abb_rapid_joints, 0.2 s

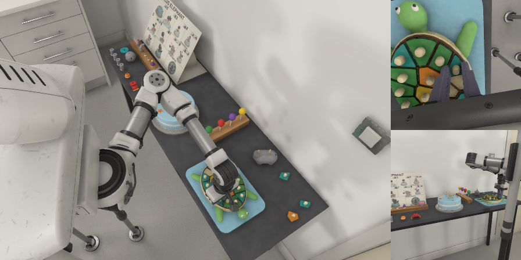R joints -70 98 105 135 95 74 -1, 577 24 836, 0 -1 -100, -90 -44 0, 19. Torso joints 641. Base. Camera 424 -318 1828, 9 56 -83, 99 -16 0
MoveAbsJ [-69.6,97.5,104.7,134.6,94.7,73.8,-0.7], vmax, fine, tool0;
g_MoveTo 19.4;
Set_torso [641.0];
Set_base [0.0,0.0,0.0];

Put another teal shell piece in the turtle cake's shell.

MoveAbsJ [-69.9,98.2,103.4,134.9,93.5,74.2,-0.5], vmax, fine, tool0;
g_MoveTo 25.4;
Set_base [0.0,0.1,0.0];
